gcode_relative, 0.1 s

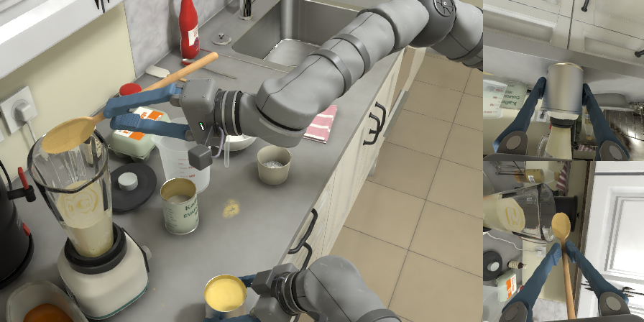R 843 24 1301, 98 -13 -16, 18 18 97, 9. L 681 119 950, 70 -24 -67, 33 94 0, 74. Camera 616 619 1763, 5 -74 -67, -100 -7 0

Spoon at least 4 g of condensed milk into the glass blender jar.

T1 G91 G1 X-1.0 Y-0.1 Z1.0 A1.5 B0.1 C0.0 S0.2
T2 G91 G1 X0.0 Y0.0 Z0.0 A0.0 B0.0 C0.0 S68.1
